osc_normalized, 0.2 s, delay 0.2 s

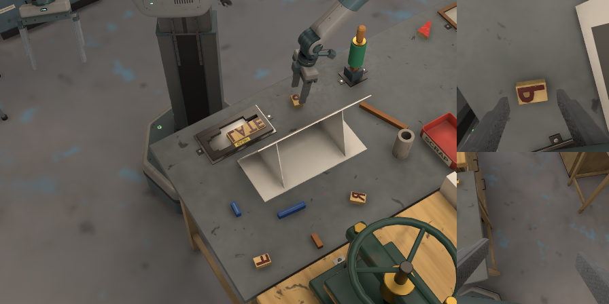R 488 -276 1400, 52 9 -85, 17 -98 0, 128. L 226 431 913, 4 -12 -99, 96 29 1, 70. Base. Camera 1621 287 2682, -54 -5 -84, -2 100 -5

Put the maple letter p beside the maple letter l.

[0.000, 0.000, 0.000, 0.000, 0.000, 0.000, -1.00, -0.001, -0.006, -0.088, 0.000, 0.000, 0.000, -0.03, 0.000, 0.000, 0.000]
